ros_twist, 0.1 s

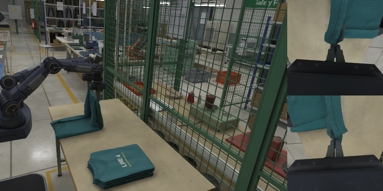R 630 -151 283, 1 0 -100, 100 0 1, 3. L 635 82 281, 0 0 -100, -100 0 0, 4. Base. Camera 139 -1632 904, 48 80 -35, 87 -49 8

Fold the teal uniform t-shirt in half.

right_twist: {linear: {x: -0.042, y: 0.015, z: -0.041}, angular: {x: 0.00, y: -0.15, z: 0.00}}
right_gripper: {position: 0.000}
left_twist: {linear: {x: -0.046, y: 0.017, z: -0.046}, angular: {x: 0.03, y: -0.18, z: 0.00}}
left_gripper: {position: 0.002}
cmd_vel: {linear: {x: 0.000, y: 0.000}, angular: {z: 0.00}}
